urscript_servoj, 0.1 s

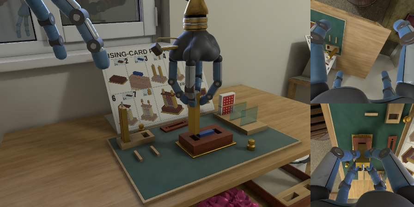R joints 100 45 -127 105 35 -76 100, 423 -380 913, 0 0 -100, 31 -95 0, 22, tips 0 -21 178, 20 -1 178, -1 21 177, -20 1 178. L joints 42 36 -96 109 40 -97 9, 501 -3 1067, -2 -9 -100, -56 82 -7, 195, tips 0 110 179, 110 0 179, 0 -110 179, -110 0 179. Torso joints 682. Base. Camera 141 157 1127, 58 -74 -35, -80 -60 -5
servoj([1.7485, 0.7841, -2.2215, 1.8310, 0.6155, -1.3340, 1.7389]) # right
rq_move(226) # right
set_thumb([0.000, -0.021, 0.178]) # right
set_index([0.020, -0.001, 0.178]) # right
set_middle([-0.001, 0.021, 0.177]) # right
set_ring([-0.020, 0.001, 0.178]) # right
servoj([0.7311, 0.6352, -1.6753, 1.9039, 0.7054, -1.6991, 0.1589]) # left
rq_move(0) # left
set_thumb([0.000, 0.110, 0.179]) # left
set_index([0.110, 0.000, 0.179]) # left
set_middle([0.000, -0.110, 0.179]) # left
set_ring([-0.110, 0.000, 0.179]) # left
set_torso([0.682])
set_base([0.000, 0.000, 0.0000])

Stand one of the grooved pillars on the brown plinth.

servoj([1.7196, 0.8037, -2.2328, 1.8108, 0.6331, -1.2996, 1.7617]) # right
rq_move(246) # right
set_thumb([0.000, -0.015, 0.175]) # right
set_index([0.010, 0.006, 0.173]) # right
set_middle([0.006, 0.012, 0.173]) # right
set_ring([-0.011, -0.006, 0.173]) # right
set_base([0.000, 0.000, -0.0001])
